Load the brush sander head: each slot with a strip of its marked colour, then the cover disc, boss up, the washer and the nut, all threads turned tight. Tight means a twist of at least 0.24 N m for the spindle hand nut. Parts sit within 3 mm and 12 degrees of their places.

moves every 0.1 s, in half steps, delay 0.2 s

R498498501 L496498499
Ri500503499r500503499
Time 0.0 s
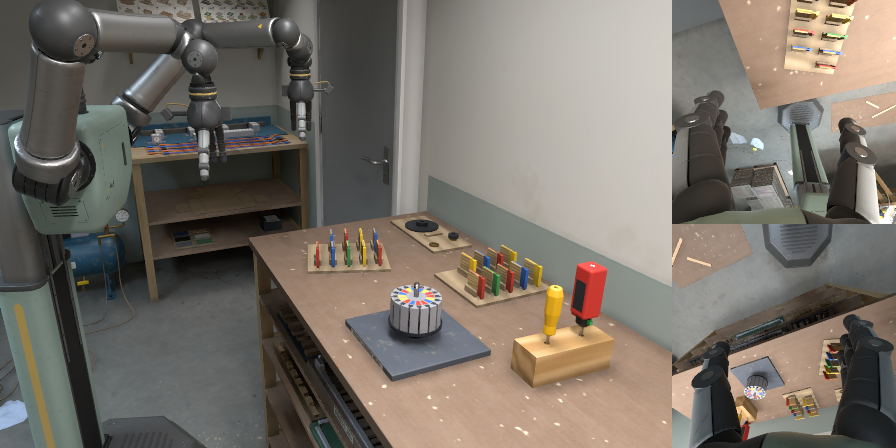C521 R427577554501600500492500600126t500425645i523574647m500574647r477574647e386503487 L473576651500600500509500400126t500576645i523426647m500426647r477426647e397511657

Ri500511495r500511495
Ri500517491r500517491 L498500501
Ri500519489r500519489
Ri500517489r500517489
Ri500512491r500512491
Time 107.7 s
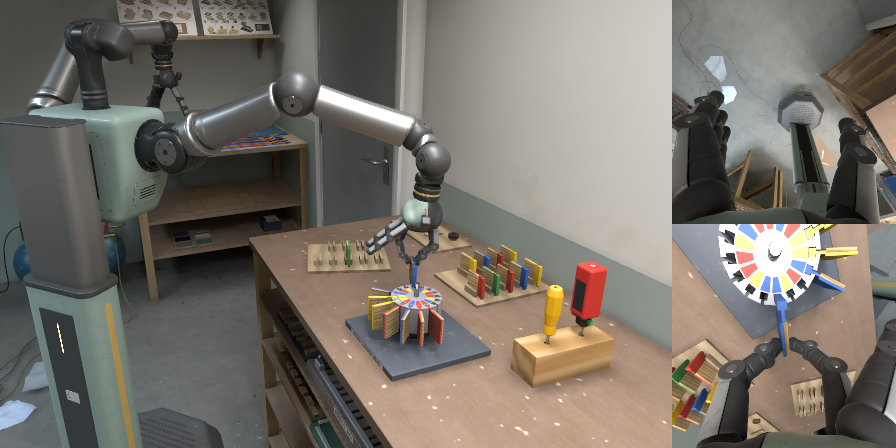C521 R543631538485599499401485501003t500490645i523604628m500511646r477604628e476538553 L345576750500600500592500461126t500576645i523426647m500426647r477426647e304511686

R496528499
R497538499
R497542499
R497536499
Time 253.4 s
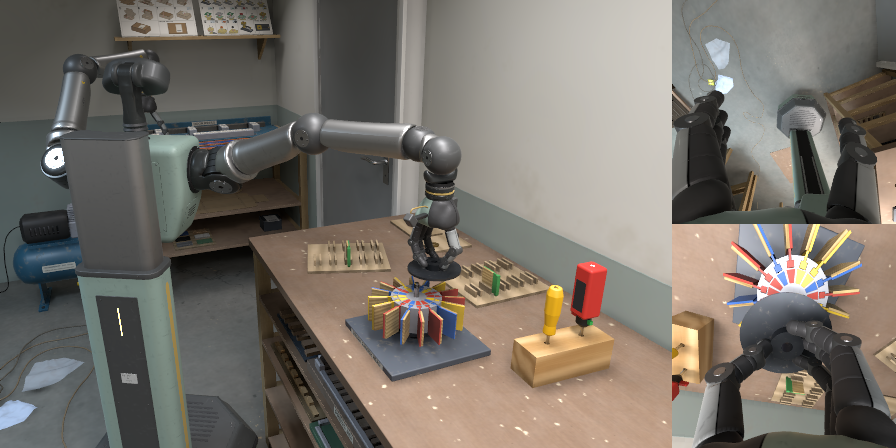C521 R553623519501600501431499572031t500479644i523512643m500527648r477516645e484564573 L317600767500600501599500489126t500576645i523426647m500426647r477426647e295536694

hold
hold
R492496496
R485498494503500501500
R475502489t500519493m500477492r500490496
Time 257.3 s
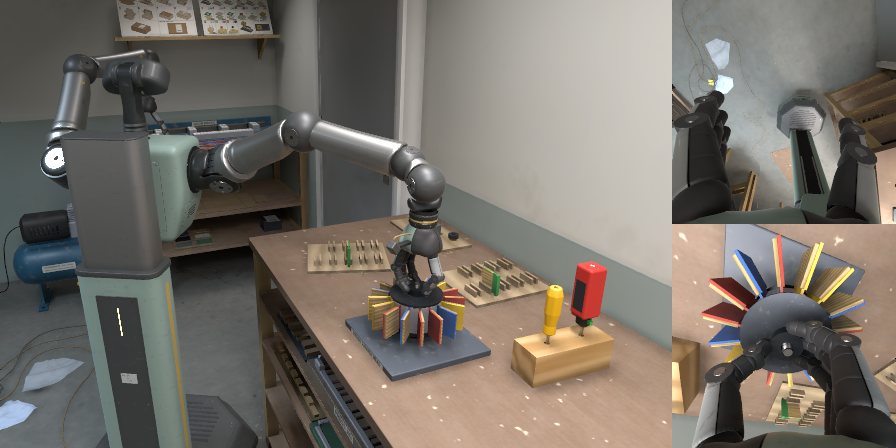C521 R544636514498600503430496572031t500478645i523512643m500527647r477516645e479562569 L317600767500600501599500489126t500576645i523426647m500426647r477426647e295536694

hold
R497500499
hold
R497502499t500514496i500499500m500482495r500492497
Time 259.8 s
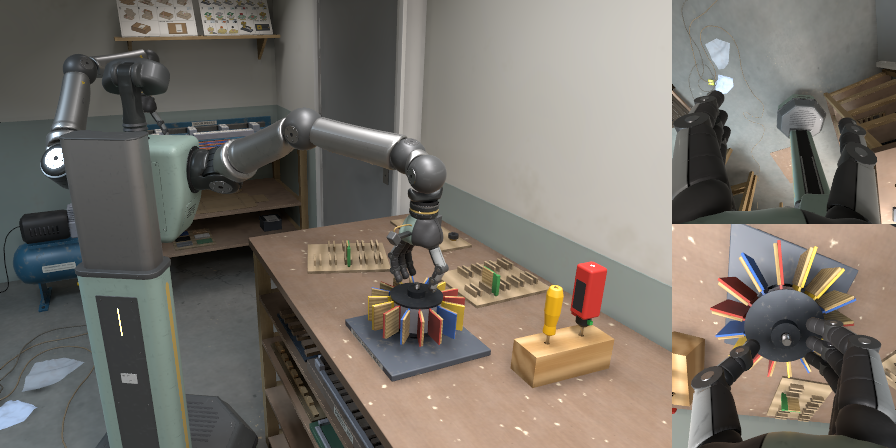C521 R544627514498600503430496572053t500464645i523534647m500534647r477533647e479559570 L317601767500600501599500489126t500576645i523426647m500426647r477426647e296536694

hold
hold
Rr500501500
Rt500494502i500509502m500505502r500510502
Rt500483504i500529501m500518503r500530501
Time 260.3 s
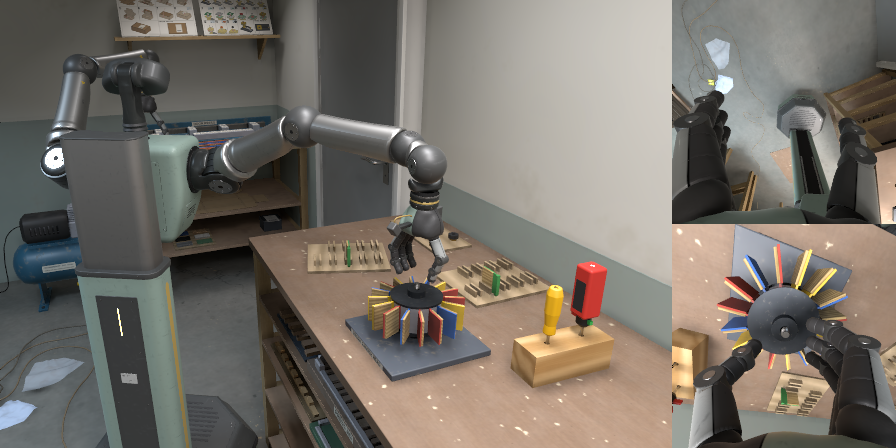C521 R544626514498600503430496572052t500464645i523534647m500534647r477534647e479559571 L317600767500600501599500489126t500576645i523426647m500426647r477426647e296536694

Rt500468502i500553492m500531502r500553492
Rt500468499i500553486m500533498r500553486
Rt500473496m500524496
Rt500485497i500518489r500518490
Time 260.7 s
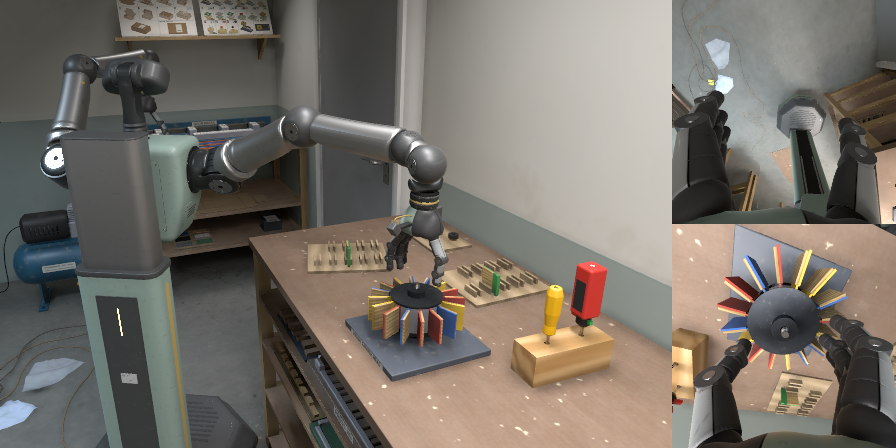C521 R544626514498600503430496572104t500440649i523579643m500561650r477580643e479559571 L317600767500600501599500489126t500576645i523426647m500426647r477426647e296536694

Rt500492498i500510492r500511491
Ri500508494
R497496499t500500499m500498500
R499488504t500504499i500503498m500494500
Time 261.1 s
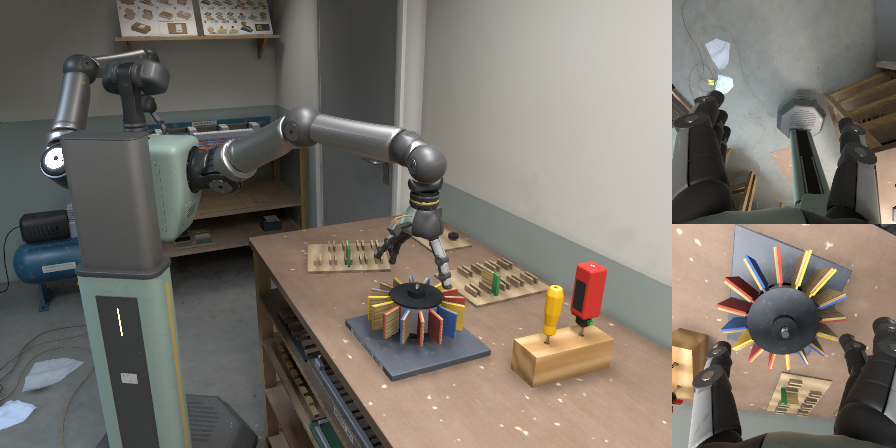C521 R544626514498600503430496572126t500425646i523600631m500573646r477599632e479559571 L317600767500600501599500489126t500576645i523426647m500426647r477426647e296536694

R501480516500498500500t500508499m500491500
R508478542500494500500t500510499m500490500
R515482569499490498500t500510500m500489500
R520490597499486498500t500509500m500489500
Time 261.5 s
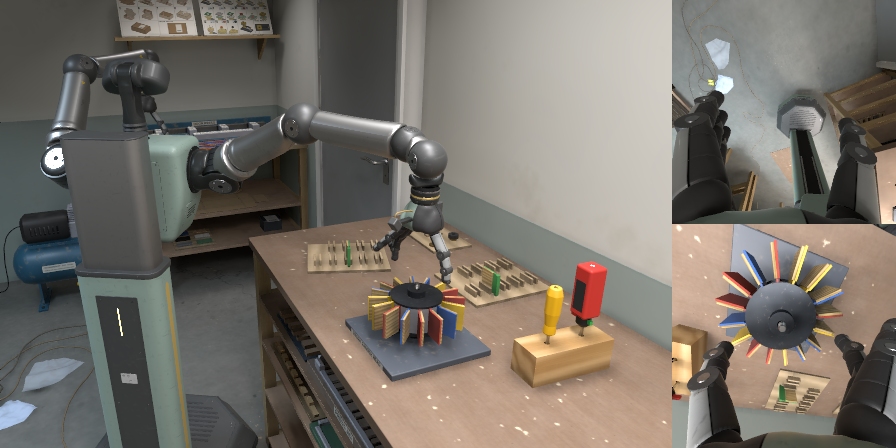C521 R545623519498600503429496570114t500432645i523603629m500564647r477598633e479555573 L317600767500600501599500489126t500576645i523426647m500426647r477426647e296536694

R523498613500482500500t500507500m500489500
R525504618500478500500t500506500m500489500
R526508616501476497500t500506499m500488498
R525510614501476497500t500507500m500488494
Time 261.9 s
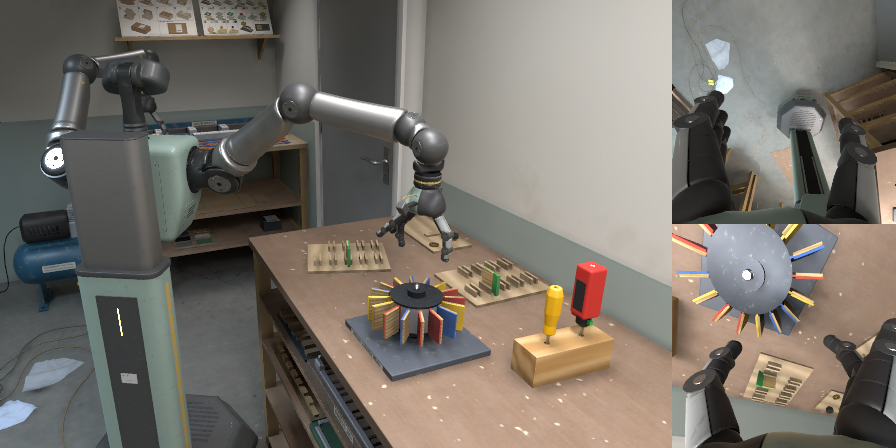C521 R550623542498600502420497560092t500441645i523603629m500551647r477598633e476545582 L317601767500600501599500489126t500576645i523426647m500426647r477426647e295536694

R524510614500476500500t500508499m500488489
R524510616500474500500t500509500m500489487
R524510616502472499500t500509498m500490490
R524510616501472497500t500510494m500496494
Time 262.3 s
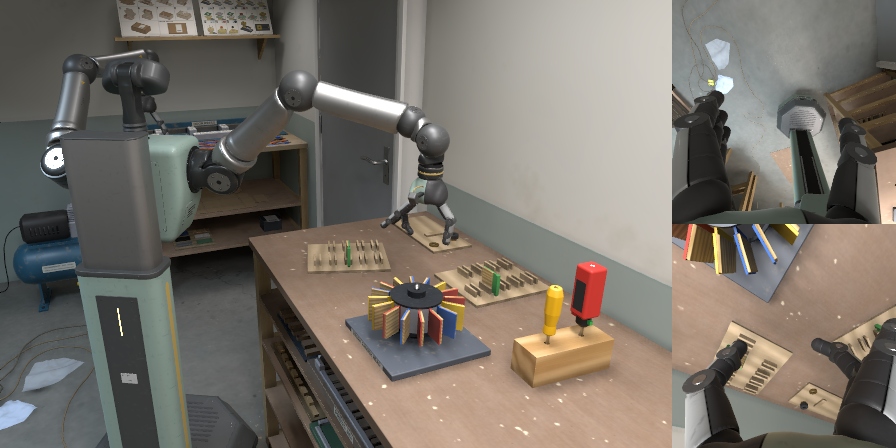C521 R556626571498600501409498542066t500450645i523603629m500533635r477598633e476540590 L317600767500600501599500489126t500576645i523426647m500426647r477426647e295536694

R525510618501472497500t500510491m500497497
R525508614499472498500t500510488
R526510616500472500500t500509488m500499500
R526510616502474499500t500508494m500498499
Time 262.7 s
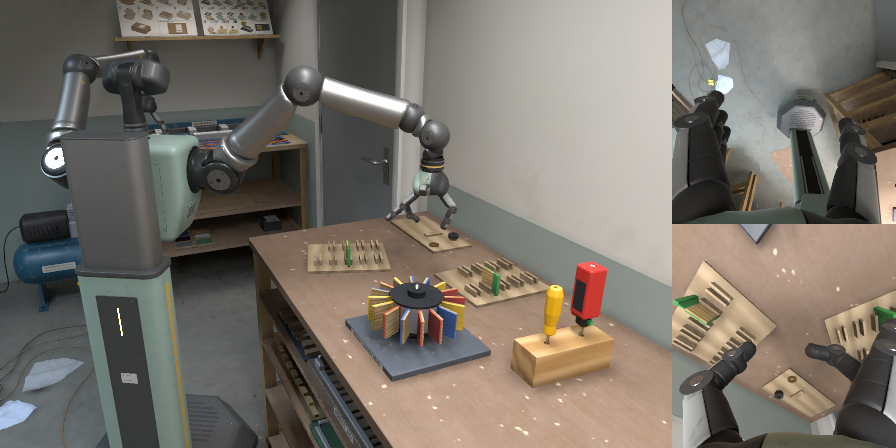C521 R562628597499600500402499522049t500463635i523603629m500530630r477598633e479539600 L317600767500600501599500489126t500576645i523426647m500426647r477426647e295536694

R524510616501476497500t500504503i500498502m500490497r500502498
R524510616501476497500t500497502i500500499m500500501r500505496
R524510614501478497500t500500498m500502501
R524518614499480498500t500499498i500501499m500502501
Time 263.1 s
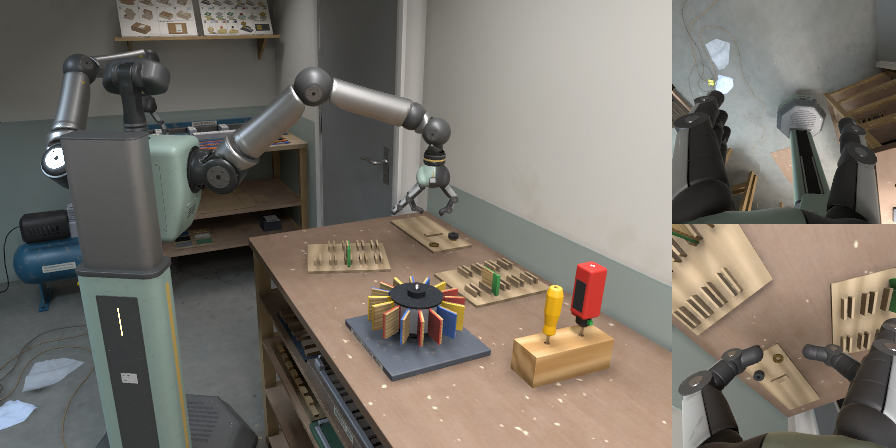C521 R568631622499600500400499504041t500467633i523601631m500525630r477598633e484541612 L317600767500600501599500489126t500576645i523426647m500426647r477426647e295536694

R524530610499482498500t500502497i500504496m500502500
R522552596502486499500i500504496
R514570573502492499500
R508580544502496499500
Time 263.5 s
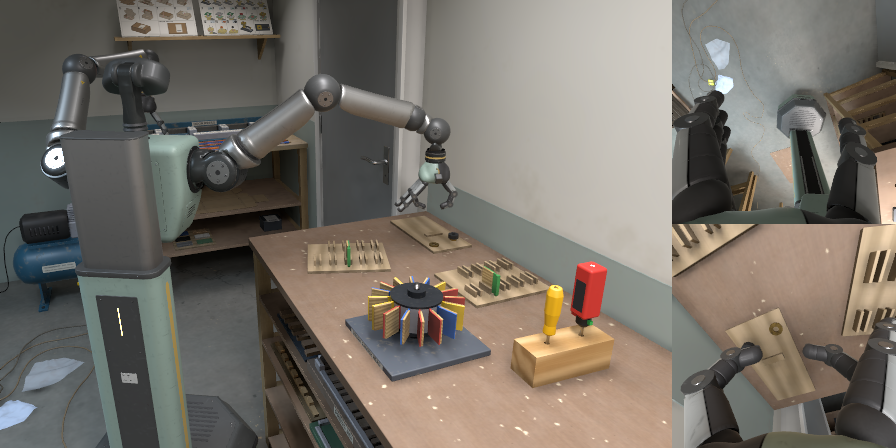C521 R572638643500600500400500493042t500468630i523600631m500528630r477602630e490549626 L317601767500600501599500489126t500576645i523426647m500426647r477426647e295536694

R503576520t500501500
R499558504
R498534501
R497514499
